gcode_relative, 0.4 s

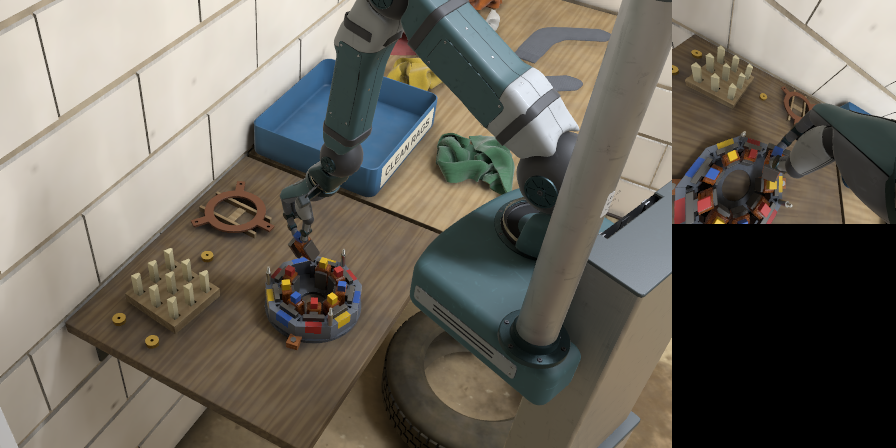R 505 89 168, -19 8 -98, 98 0 -19, 4, tips 14 33 125, 16 59 126, 6 45 63. Base. Camera -327 785 1214, 53 -50 -68, -66 -75 5

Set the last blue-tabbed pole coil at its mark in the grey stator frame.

G91 G1 X11.2 Y-11.9 Z-7.2 A4.6 B0.5 C-11.4 S0.0
M100 (thumb) 1.2 0.1 -0.9
